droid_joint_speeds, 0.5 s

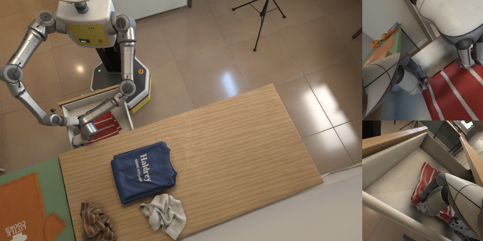R joints 88 41 -131 78 -11 38 65, 600 -128 705, 4 -10 -99, -35 93 -11, 3, tips 16 38 134, 24 56 135, 7 59 135, -12 58 131. L joints 61 15 -60 63 71 -50 -20, 728 -80 704, 1 -3 -100, -36 93 -3, 2, tips 17 -40 133, 25 -58 136, 7 -58 135, -11 -59 131. Torso joints 633. Base. Camera 1167 595 2459, -33 -1 -94, -2 100 0

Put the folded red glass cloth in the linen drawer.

[-0.01, -0.01, 0.00, -0.01, 0.00, -0.01, 0.00, 0.77, -0.002, -0.015, 0.002, 0.002, 0.016, 0.001, 0.000, 0.008, 0.000, 0.000, 0.009, -0.002, -0.01, 0.00, 0.00, 0.00, 0.00, 0.01, -0.01, 0.76, -0.003, 0.016, 0.002, 0.000, -0.011, -0.003, -0.001, -0.010, -0.001, 0.000, -0.009, 0.000, 0.000, 0.000, 0.000, 0.000]
